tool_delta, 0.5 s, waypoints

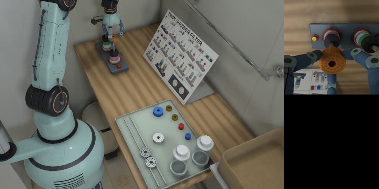R -144 912 1205, 0 100 0, 8 0 100, 41, tips 0 -27 146, 26 15 146, -25 15 146. Base. Camera 1950, 1 75 66, 100 -1 0

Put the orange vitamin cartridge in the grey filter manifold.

R500498524500500500485t500512496i483491493m515490493 B500500500
